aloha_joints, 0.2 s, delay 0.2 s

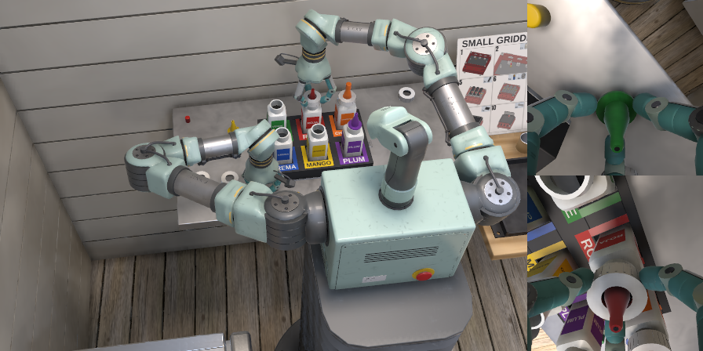R joints 108 -6 -110 62 -92 97 -95, 532 83 166, -4 0 -100, 62 -79 -2, 41, tips 0 -27 146, 26 15 146, -25 15 146. L joints 77 58 -92 139 -138 105 -143, 328 244 27, 0 0 -100, -98 19 0, 35, tips 0 25 147, 22 -13 146, -22 -13 146. Torso joints 394. Base. Camera -661 318 1497, 58 -5 -81, -11 -99 -2
[1.342, 1.018, -1.599, 2.428, -2.402, 1.833, -2.497, 0.25, 0.000, 0.025, 0.147, 0.022, -0.013, 0.146, -0.022, -0.013, 0.146, 1.883, -0.101, -1.918, 1.091, -1.601, 1.701, -1.663, 0.29, 0.000, -0.027, 0.146, 0.026, 0.015, 0.146, -0.025, 0.015, 0.146, 0.394, 0.000, 0.000, 0.000]

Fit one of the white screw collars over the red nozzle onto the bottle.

[1.342, 1.017, -1.599, 2.425, -2.403, 1.832, -2.497, 0.25, 0.000, 0.025, 0.147, 0.022, -0.013, 0.146, -0.022, -0.013, 0.146, 1.885, -0.116, -1.947, 1.107, -1.612, 1.683, -2.597, 0.19, 0.000, -0.012, 0.140, 0.006, 0.005, 0.137, -0.004, 0.004, 0.137, 0.394, 0.000, 0.000, 0.000]
